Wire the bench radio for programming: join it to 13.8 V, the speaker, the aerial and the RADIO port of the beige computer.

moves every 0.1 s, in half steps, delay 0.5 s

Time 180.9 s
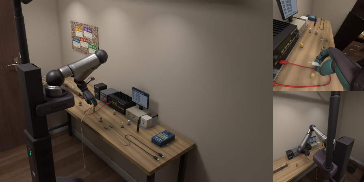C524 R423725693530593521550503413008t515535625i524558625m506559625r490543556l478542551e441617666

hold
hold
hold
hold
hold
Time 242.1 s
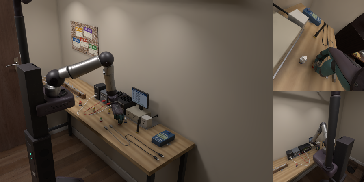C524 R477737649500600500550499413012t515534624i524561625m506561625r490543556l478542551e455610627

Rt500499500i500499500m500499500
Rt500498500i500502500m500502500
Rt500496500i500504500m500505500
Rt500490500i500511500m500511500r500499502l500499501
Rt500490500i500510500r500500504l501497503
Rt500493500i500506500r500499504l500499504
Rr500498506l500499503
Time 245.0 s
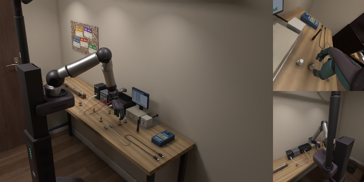C524 R477728649500600500550500413036t515522624i524572625m506572625r490541566l479539559e452603624

R475476472504424493500t501514497i499492499m500493498r500500497l500500497e470450460
R474480469505418496500t502520494i499490497m500490497l501500497e473458446
R474486469506418497500t499494502i501504501m500502501r500500502l500500501e478466430
R473492471506416497500r500500502l500500502e480478418
R472498473508416498500t499485504i501508502r500500502e481488404
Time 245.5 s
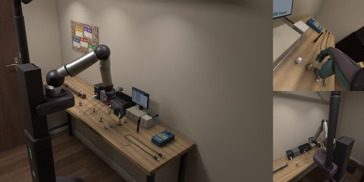C524 R475725647503600500568498427026t515527624i524567625m506569625r490541566l479539559e450598622

R472500473507416499500r500500501e479496390
R474502474506416501500
R477504476506424501500
R481504478506432501500
R485504482506448501500
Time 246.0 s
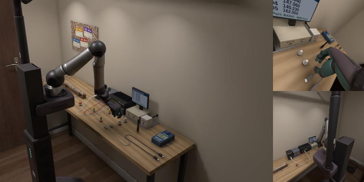C524 R471722641504600505597497474021t515530624i524566625m506566625r490541565l478539559e444590611

R489502487504462500500
R492502493503476499500
hold
R498500499500494500500
hold
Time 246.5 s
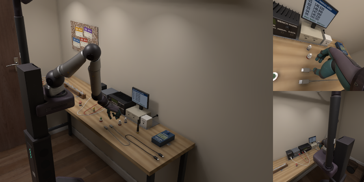C524 R466722637499599511596498527026t515526624i524567625m506567625r490541566l478539559e440590590

hold
hold
hold
R495514504500496500500t500498500i500502500m500502500
R492532509498492499500
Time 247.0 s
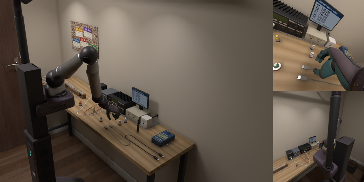C524 R465723635497599511591498540026t515526624i524567625m506567625r490541566l478539559e437592581

R490558513497490498500m500501500
R490574513497490498500
R492576509497492498500
R493566505e537574496
R495548502
R497534501
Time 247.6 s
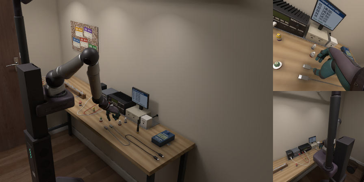C524 R464726636497599511590498543029t515525624i524569625m506569625r490541566l478539559e438594581

R497520501
hold
R497504501
hold
hold
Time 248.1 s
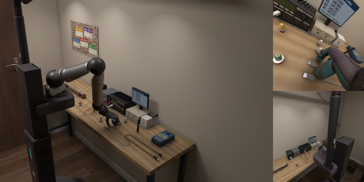C524 R463739637497600509588498547029t515525624i524569625m506569625r490541566l478539559e447608581

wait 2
Rt500505500i500495500m500496500
hold
Ri500495500m500496500
R500502500t500505500i500495500m500496500
Rt500505500i500495500m500496500
Rt500505500i500495500m500496500
Rt500507500i500494500m500496501
